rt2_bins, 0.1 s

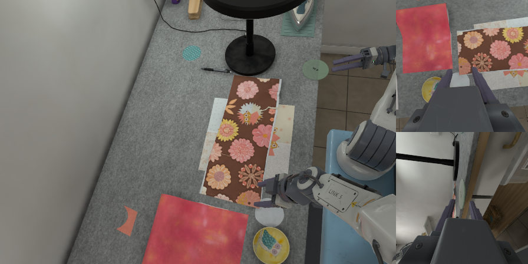R 325 -625 12, 95 26 -17, -16 -5 -99, 36. L 543 -31 143, 48 -2 -88, -3 -100 1, 49. Camera 544 154 984, 24 -38 -89, -96 -23 -17

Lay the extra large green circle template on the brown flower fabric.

0 129 128 127 129 124 128 140 128 128 128 128 128 128 99
